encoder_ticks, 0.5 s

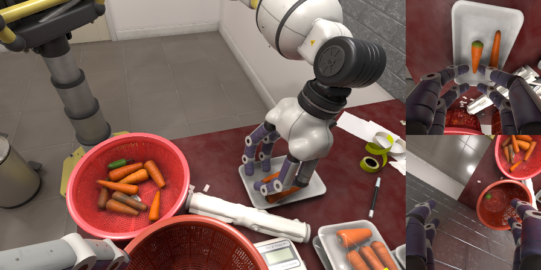R joints 117 43 -107 71 -72 97 124, 814 -499 1048, 0 0 -100, 13 99 0, 202, tips 30 -117 235, 29 116 235, -29 116 235, -29 -116 235. L joints 87 2 -87 41 -79 88 4, 871 -4 790, -15 -22 -97, 83 -56 0, 22, tips 29 23 234, 29 -24 234, -29 -23 234, -29 23 235. Torso joints 532. Camera 913 -389 1353, -34 55 -76, 83 56 3
3374,2536,825,2860,1226,3152,3460,202,30,-117,235,29,116,235,-29,116,235,-29,-116,235,3038,2069,1056,2511,1149,3052,2098,22,29,23,234,29,-24,234,-29,-23,234,-29,23,235,532

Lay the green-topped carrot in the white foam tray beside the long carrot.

3374,2536,825,2860,1226,3152,3460,202,30,-117,235,29,116,235,-29,116,235,-29,-116,235,3084,2104,1073,2582,1168,3091,2145,21,29,23,235,29,-24,234,-29,-23,235,-29,23,234,532
